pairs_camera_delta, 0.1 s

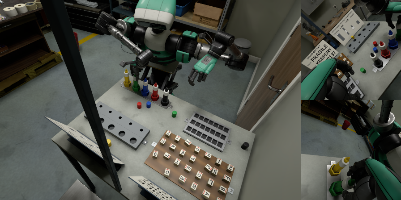R -85 -136 1015, -4 67 74, -37 -70 61, 36, tips 15 21 125, 24 72 126, 6 72 125, -10 41 66, -22 39 59. L 227 -99 872, -3 67 74, 77 -46 45, 47, tips 15 -16 125, 24 -78 126, 7 -77 125, -10 -40 66, -21 -39 60. Base. Camera 1639, 3 -67 -75

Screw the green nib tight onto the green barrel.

R: position x=+1 y=+0 z=+0 rotation rx=+0.0 ry=+0.0 rz=+0.1 grip=-1 thumb thumb_x=+0 thumb_y=+0 thumb_z=+0 little little_x=+1 little_y=+0 little_z=+0 | L: position x=+0 y=+0 z=+0 rotation rx=+0.0 ry=+0.1 rz=+0.1 grip=-1 thumb thumb_x=+0 thumb_y=-1 thumb_z=+0 index index_x=+0 index_y=+0 index_z=+0 middle middle_x=+0 middle_y=+0 middle_z=+0 ring ring_x=+0 ring_y=+0 ring_z=-1 little little_x=+0 little_y=+0 little_z=+0 | base forward=+0 left=+0 turn_left=+0.0
